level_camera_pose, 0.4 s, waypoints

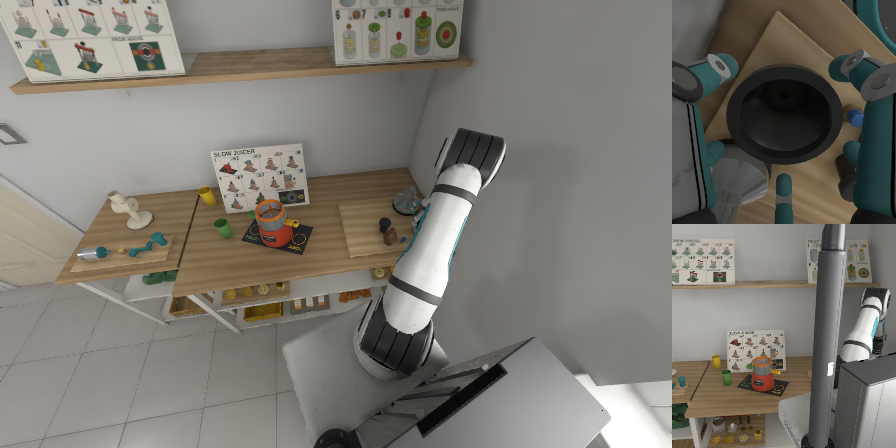R 400 781 642, 0 100 0, -99 0 16, 124, tips 0 -71 147, 66 -21 147, 41 56 147, -41 57 147, -66 -22 147. Base. Camera 1647, 0 78 62, 100 0 0
R600695410500600500401500516124t500500500i500500500m500500500r500500500l500500500 B500500500

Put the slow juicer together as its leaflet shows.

R600699410500600500401500516124t500501500i501500500m500501500r500500499
